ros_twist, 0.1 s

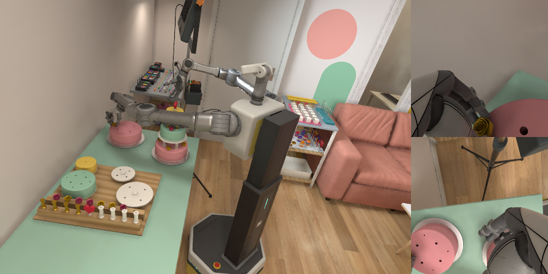R 703 72 340, 7 91 -41, -3 -41 -91, 104, tips 9 -10 133, 25 112 135, 6 113 135, -11 113 131. L 856 380 106, 4 1 -100, -90 -43 -4, 23, tips 15 -29 134, 26 -67 136, 7 -69 135, -11 -46 60. Base. Camera -629 1175 1027, 56 -66 -50, -70 -70 15

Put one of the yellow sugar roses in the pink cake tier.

right_twist: {linear: {x: 0.000, y: 0.000, z: 0.000}, angular: {x: 0.00, y: 0.00, z: 0.00}}
right_gripper: {position: 0.104}
right_thumb: {thumb_x: 0.000, thumb_y: 0.000, thumb_z: 0.000}
right_index: {index_x: 0.000, index_y: 0.000, index_z: 0.000}
right_middle: {middle_x: 0.000, middle_y: 0.000, middle_z: 0.000}
right_ring: {ring_x: 0.000, ring_y: 0.000, ring_z: 0.000}
left_twist: {linear: {x: 0.000, y: 0.000, z: 0.000}, angular: {x: 0.00, y: 0.00, z: 0.00}}
left_gripper: {position: 0.024}
left_thumb: {thumb_x: 0.000, thumb_y: 0.000, thumb_z: 0.000}
left_index: {index_x: 0.000, index_y: 0.000, index_z: 0.000}
left_middle: {middle_x: 0.000, middle_y: 0.000, middle_z: 0.000}
left_ring: {ring_x: 0.000, ring_y: 0.000, ring_z: 0.000}
cmd_vel: {linear: {x: 0.000, y: 0.000}, angular: {z: 0.00}}
